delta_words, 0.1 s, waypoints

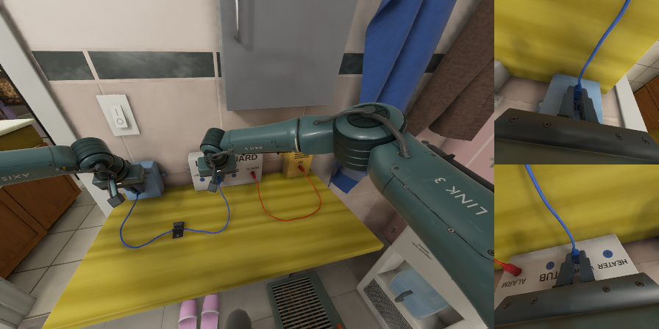R -101 360 467, -11 88 47, -97 0 -22, 12. L -357 361 410, -10 88 47, -98 0 -21, 12. Base. Camera 1240, 0 54 84, 100 0 0

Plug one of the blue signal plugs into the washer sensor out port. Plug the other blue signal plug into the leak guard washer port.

R near 1 tipaway 0 open 12 L near 1 tipaway 0 open 12 B500500500
